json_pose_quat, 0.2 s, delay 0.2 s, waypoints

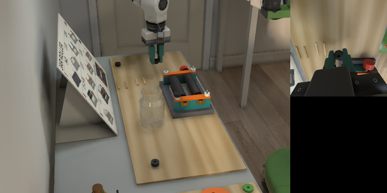R 746 -86 87, 0 0 -100, -97 -26 0, 21. Base. Camera 884 1283 796, -6 -84 -54, -100 8 -3
{"arm": {"position": [0.746, -0.086, 0.087], "rotation": [0.001, -0.793, 0.609, -0.002], "gripper": 0.021}, "base": [0.000, 0.000, 0.000]}

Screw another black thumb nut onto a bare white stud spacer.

{"arm": {"position": [0.732, -0.045, 0.110], "rotation": [-0.002, -0.864, 0.504, 0.002], "gripper": 0.011}}
